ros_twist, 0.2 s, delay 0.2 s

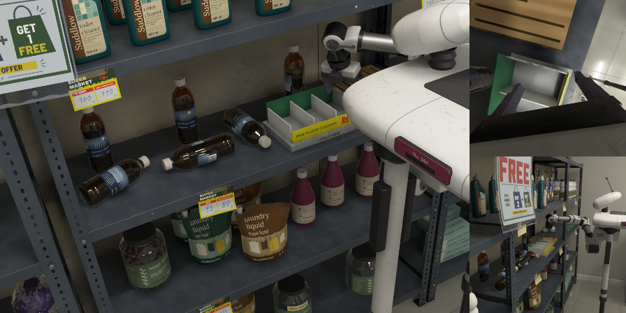R 679 -136 1099, 16 -29 -94, -89 -46 -1, 102. Base. Camera -581 787 1881, 78 -32 -54, -44 -89 -10

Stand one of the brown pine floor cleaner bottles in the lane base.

twist: {linear: {x: 0.098, y: -0.006, z: 0.033}, angular: {x: -0.25, y: -0.28, z: 1.09}}
gripper: {position: 0.102}
cmd_vel: {linear: {x: 0.000, y: 0.000}, angular: {z: 0.00}}
